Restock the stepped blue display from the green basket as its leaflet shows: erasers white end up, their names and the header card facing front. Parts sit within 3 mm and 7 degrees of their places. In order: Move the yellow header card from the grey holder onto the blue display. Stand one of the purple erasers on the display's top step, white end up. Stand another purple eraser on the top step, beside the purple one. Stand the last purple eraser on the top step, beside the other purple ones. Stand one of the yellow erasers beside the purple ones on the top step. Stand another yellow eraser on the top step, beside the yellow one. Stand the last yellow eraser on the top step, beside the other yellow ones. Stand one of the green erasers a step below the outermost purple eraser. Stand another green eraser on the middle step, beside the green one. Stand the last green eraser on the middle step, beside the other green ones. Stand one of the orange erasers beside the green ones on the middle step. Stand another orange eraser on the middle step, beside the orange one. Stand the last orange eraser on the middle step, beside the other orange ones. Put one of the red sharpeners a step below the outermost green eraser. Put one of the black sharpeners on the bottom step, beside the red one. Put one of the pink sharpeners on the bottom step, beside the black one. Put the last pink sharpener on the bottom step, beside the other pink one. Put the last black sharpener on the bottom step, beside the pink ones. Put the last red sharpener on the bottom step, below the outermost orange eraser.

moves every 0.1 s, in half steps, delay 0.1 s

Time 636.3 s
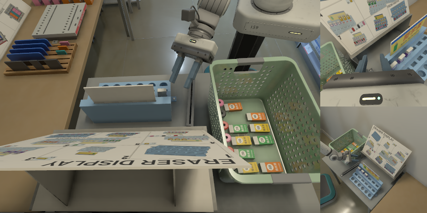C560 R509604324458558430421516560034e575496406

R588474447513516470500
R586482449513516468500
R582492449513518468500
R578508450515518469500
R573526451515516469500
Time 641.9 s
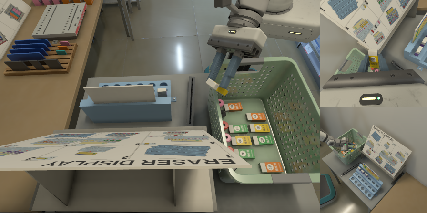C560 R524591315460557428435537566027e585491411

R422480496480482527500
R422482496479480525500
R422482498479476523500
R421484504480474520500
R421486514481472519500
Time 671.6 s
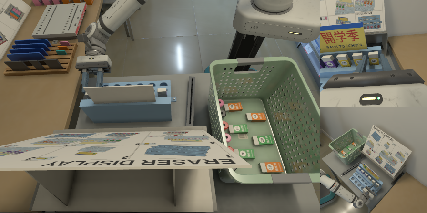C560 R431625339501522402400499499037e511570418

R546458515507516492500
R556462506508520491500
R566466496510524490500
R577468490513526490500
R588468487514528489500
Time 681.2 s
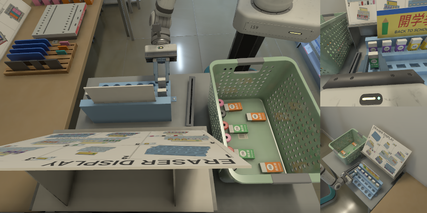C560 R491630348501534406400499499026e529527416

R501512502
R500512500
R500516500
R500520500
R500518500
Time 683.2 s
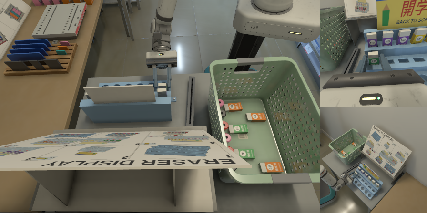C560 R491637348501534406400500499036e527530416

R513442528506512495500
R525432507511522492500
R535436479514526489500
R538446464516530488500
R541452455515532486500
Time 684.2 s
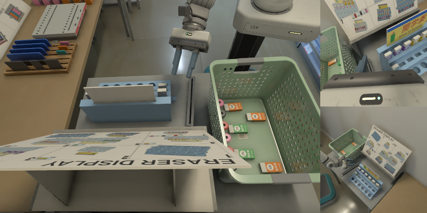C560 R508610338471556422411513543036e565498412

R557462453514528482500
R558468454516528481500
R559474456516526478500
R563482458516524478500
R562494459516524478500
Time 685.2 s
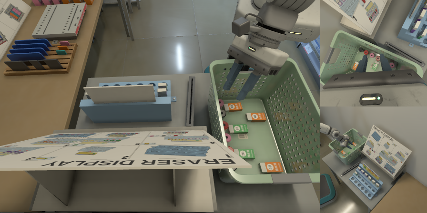C560 R539603314469587462451520585036e588494402

R531560465517522475500
R525564464517522475500
R524568465515522474500
R522570466515522474500
R519572466514520472500
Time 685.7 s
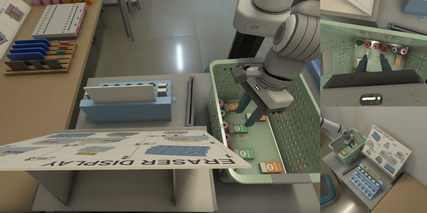C560 R548621303487598484478513597036e583509380

R517572465514520472500
R513574468513520470500
R512572469511518472500
R509564471509516476500
R505554476507512480500
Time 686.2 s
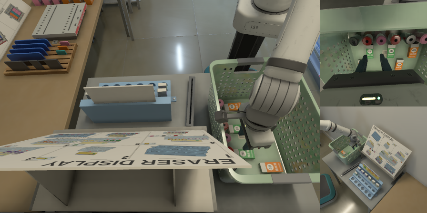C560 R552641294511599497498503600036e574530365

R502538486504508485500
R500524493501506492500
R499510496
hold
R500498500500500500500
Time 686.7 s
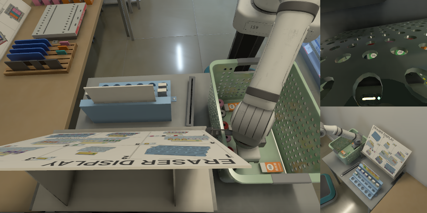C560 R553649291521598499504500600036e571538361

hold
R500500500
R500508500
R501516502
R501520502
R501520502
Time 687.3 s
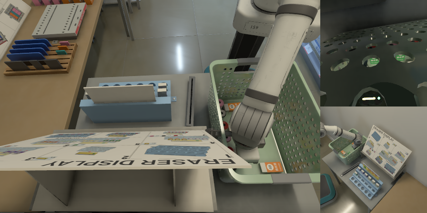C560 R553651291521598499504500600036e571539361

R500518500
R500516500
R500512500
R500508500
R500504500
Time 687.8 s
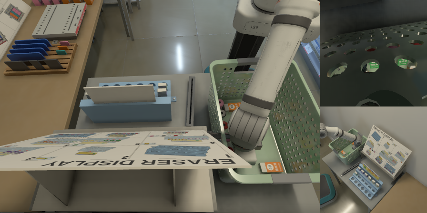C560 R553656291521598499504500600036e571542359

hold
R500500500500502500464
hold
hold
hold
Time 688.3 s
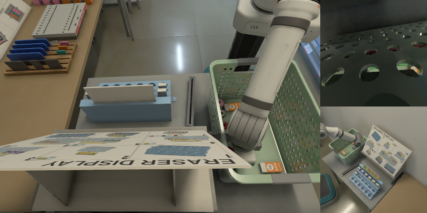C560 R553656291521598499505500600028e570542359

hold
hold
R500476500
R501448502498498501500
R503418508496494505500
R502404516497492512500
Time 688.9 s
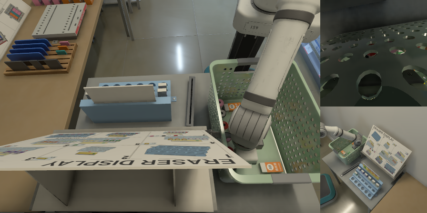C560 R553651291520598499505500600026e571538361

R492398523493488520500
R483398530489484528500
R475404533485482531500
R473412535485482531500
R469420535487482532500
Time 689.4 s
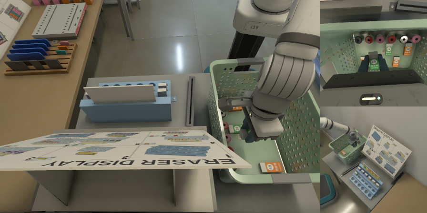C560 R550624298501600490491510599026e579515375

R463424535485482531500
R459426535484480529500
R455432536484480529500
R450438537483480530500
R446444538483480530500
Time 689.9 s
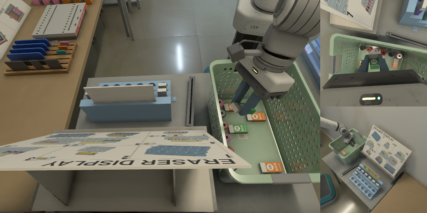C560 R538602308474592472467519593026e586496398

R440452540484480529500
R436464538485478526500
R431480538485476526500
R428494541483476527500
R428506541485476526500
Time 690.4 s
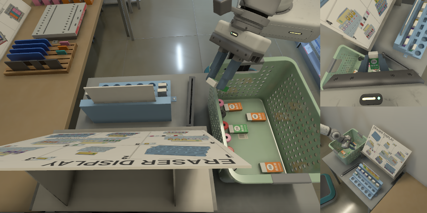C560 R523593318461579453446521581026e586492409

R429514542485476524500
R428522544485476524500
R427526546483474525500
R429528545483474525500
R432530546484472522500
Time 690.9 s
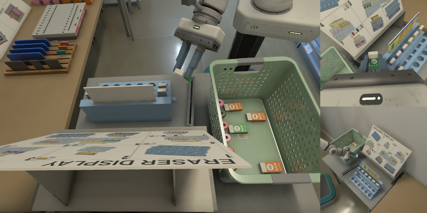C560 R504597329458561433424516563026e575494412

R433532544483470520500
R436534545481470519500
R441536541483470517500
R447540536482470516500
R457546529482468513500
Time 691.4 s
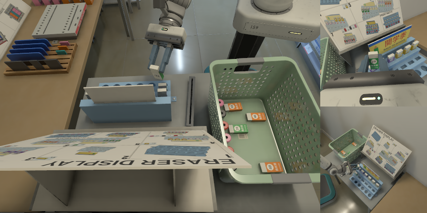C560 R486607341470542414407508537026e551505415

R467554522482468513500
R481558514483470510500
R492560509483472507500
R500550503486478505500
R503536500492486503500
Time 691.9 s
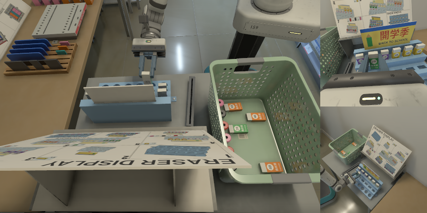C560 R479623347495524403400501505026e526531418

R506518498497492502500
R503508498498496501500
hold
hold
hold
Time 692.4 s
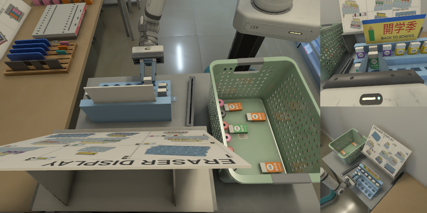C560 R479627347500521402400500499026e524534418

R500512503498502501500
R499522506
R500522503500502500500
R500514500
R500512500
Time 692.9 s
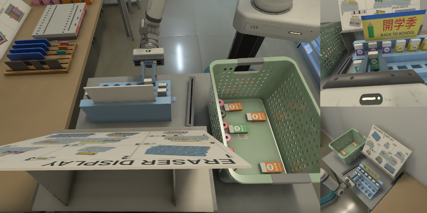C560 R479631347499520402400499501026e522537417

R500512500
R501516502
R500520500
R500520500
R500516500
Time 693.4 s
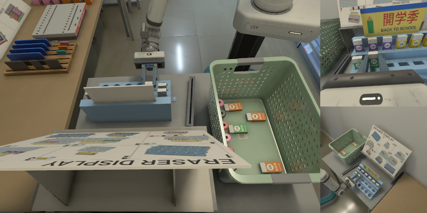C560 R479635347499521402400499501026e521540417

R500508500
hold
hold
R501500502500500500510
hold
R500500500
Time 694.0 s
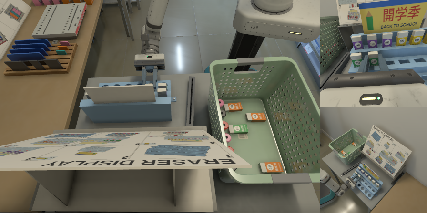C560 R479637347499521402400499501026e520542417

hold
hold
hold
R501484519
R505466536502502499500
R518448534506510495500
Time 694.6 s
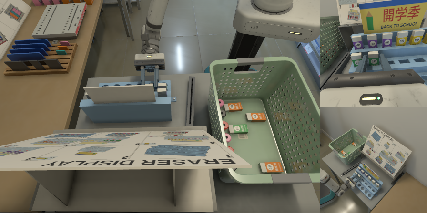C560 R479635350499521402400499501036e521538420

R534440515513520490500
R546442491519526489500
R551450478519528486500
R552456469519528486500
R554458465519528486500
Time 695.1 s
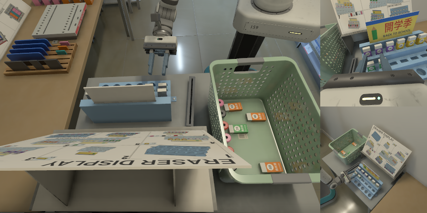C560 R490620350481535408403508523036e540514417

R558460464519530486500
R559460466519530486500
R561460465520528483500
R562460466520528483500
R565460467519528481500
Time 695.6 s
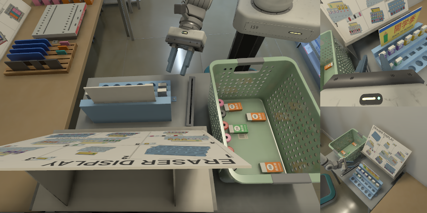C560 R504610341466552422413514548036e562499413

R568462467517526480500
R567466470518524477500
R569470472519522476500
R570478473518522474500
R570490473518522474500
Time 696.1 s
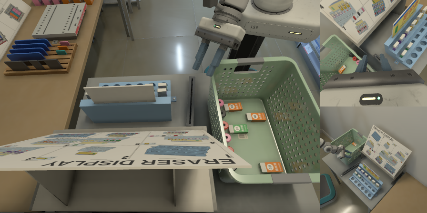C560 R524600332462574444433520572036e587489415

R565506474518522474500
R564520475518520474500
R555536477518520474500
R546548478518520474500
R539558479518522474500
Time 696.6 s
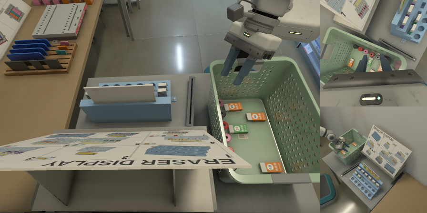C560 R541605325472589465455520587036e589492407

R533564478518522474500
R529570479518520474500
R525574479518520474500
R522576479517520473500
R520578480516520471500
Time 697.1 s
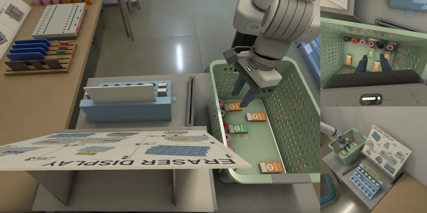C560 R548621320488598484475513596036e584501392

R517578480516518471500
R513576480514516472500
R507570482511516474500
R503560488509514478500
R501542492505508484500
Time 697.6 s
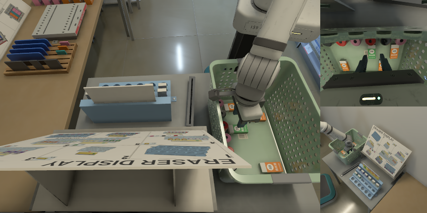C560 R552642315513599498494503600036e574518375

R501526494503504490500
R499512498
hold
hold
hold
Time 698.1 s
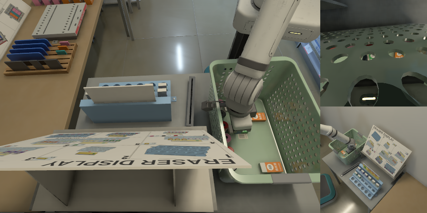C560 R552649313520598501499500600036e570525371

R502508499
R500516497
R499520498
R500520500499500498500
R501518502
R500518500
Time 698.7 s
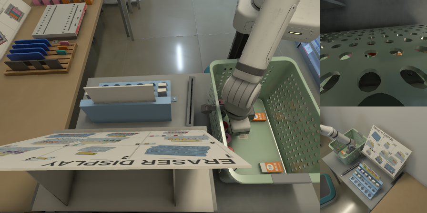C560 R552653313521598500498500600036e569528369

R500514500
R500508500
hold
hold
R500500500500500500464
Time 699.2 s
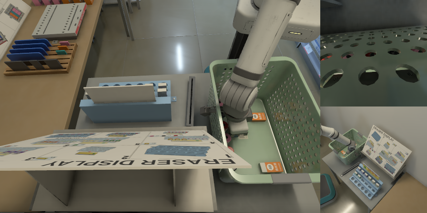C560 R552656313521598500498500600036e569529368

hold
hold
hold
hold
hold
R501474502
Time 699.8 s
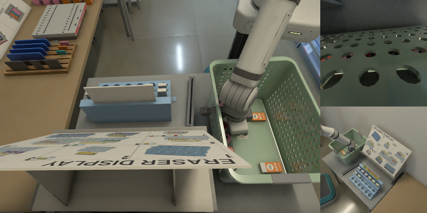C560 R552656313521598500498500600026e568529368

R501446502
R504420505498496507500
R503406508495492514500
R494396512491488522500
R481394519489486528500
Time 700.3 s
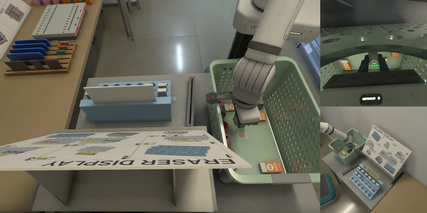C560 R553638314514599498494503600026e573518375

R474400519488484531500
R470408520487484532500
R464414519487484532500
R458418521485482531500
R453424520484482532500
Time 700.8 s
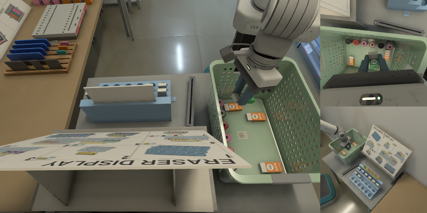C560 R543610320484597483475513596026e585497397

R447430519484482532500
R440438520483482530500
R434448522484480529500
R428460524484480529500
R422474523483478527500
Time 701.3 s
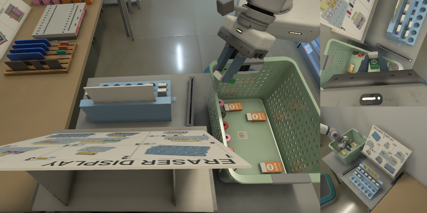C560 R527594326463585463454517587026e588490412

R418492523483476527500
R415506523483476527500
R415518526485476526500
R413522527485476526500
R413526530483474525500
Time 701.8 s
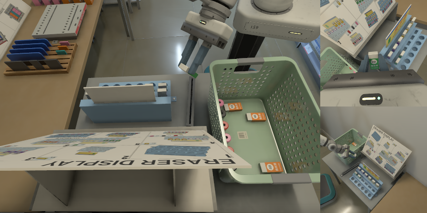C560 R507596331455569444433515573026e581491414

R415528530482474523500
R420530530482474523500
R421530528484472522500
R424530529483472520500
R427532529480470517500
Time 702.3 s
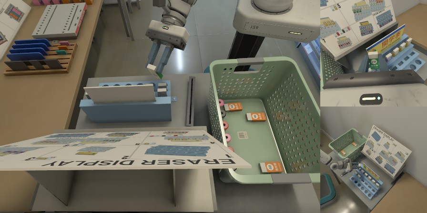C560 R484604339460550423414508550026e560500413

R433534527481468514500
R442536526482468513500
R453542520482468513500
R463550517483468510500
R478556511485470506500
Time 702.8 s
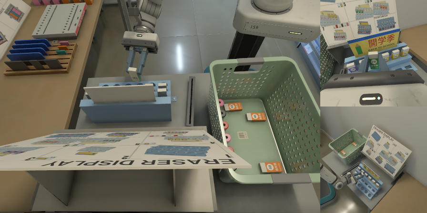C560 R468614346481531407402502521026e535519418

R494556505486472505500
R503544500488478504500
R503532500492486503500
R502516499496492501500
R503506498
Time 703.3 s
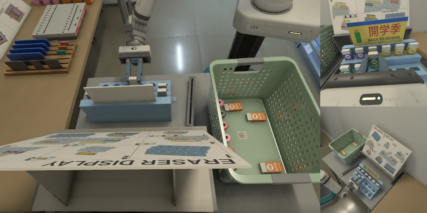C560 R467626347499521402400500500026e521539419

R502502499
hold
hold
R500510503503498500500
R500520503
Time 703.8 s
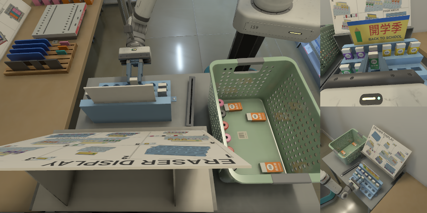C560 R467628347501521402400500499026e520540419

R500520503500498500500
R501516502
R500514500
R500512500
R500516500
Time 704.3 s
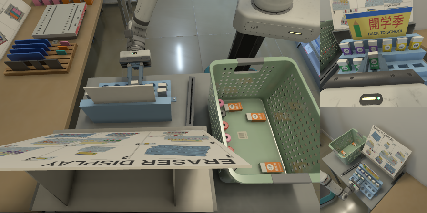C560 R467632347502521402400500498026e518544419

R500520500
R500520500
R500516500
hold
hold
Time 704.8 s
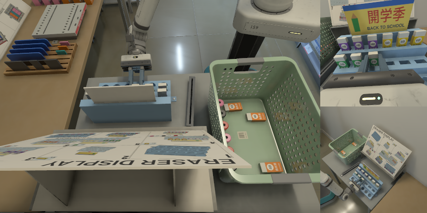C560 R467637347502521402400500498026e517548418

hold
R501500502500500500510
hold
R500500500
hold
hold
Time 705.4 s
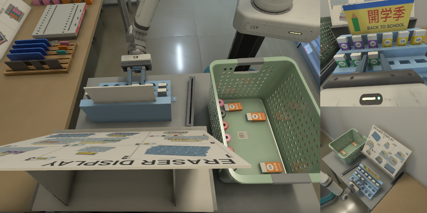C560 R467637347502521402400500498036e517548418

hold
R501484519
R506466535502502499500
R523446528506512495500
R545436504511520492500
R563436474514526489500
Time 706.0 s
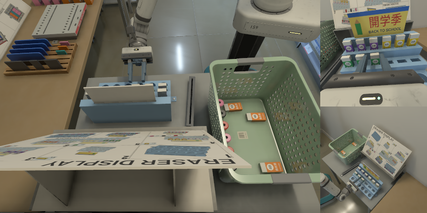C560 R469630352498523403400502502036e520539421

R568444457516530488500
R572452449516530488500
R575458447516530488500
R576460444515530486500
R577462443516530485500
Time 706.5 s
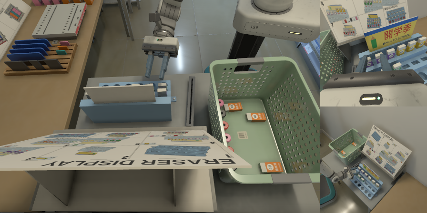C560 R490615340473540412406511533036e549509411

R580464446516528485500
R581464448515526484500
R581464448516524481500
R582462447516522478500
R585464447515520474500
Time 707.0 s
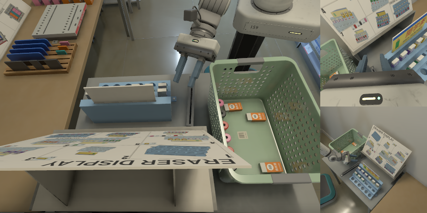C560 R509606326461555426419517556036e570497407

R585470450513518470500
R579480452513518470500
R574490452514516472500
R571508455516516471500
R569528456515516469500
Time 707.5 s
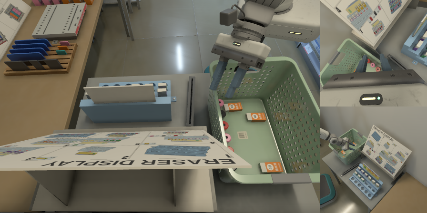C560 R533599312467575443438528573036e587493404

R564548455515516469500
R557558456516518471500
R553564458517518473500
R552568459516518471500
R549572459516518471500
